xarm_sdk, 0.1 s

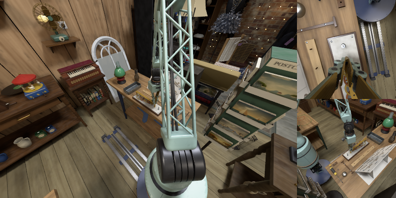R 444 -400 886, 0 0 -100, 37 93 0, 7. Base. Camera 35 149 1598, 48 -53 -70, -74 -67 0
arm.set_servo_cartesian([444.3, -400.4, 885.9, -179.9, 0.0, 158.6])
arm.set_gripper_position(35)
base.move(0.0, 0.0, 0.0)

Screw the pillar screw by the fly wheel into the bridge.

arm.set_servo_cartesian([444.3, -400.2, 885.9, -179.9, 0.0, 158.6])
arm.set_gripper_position(108)
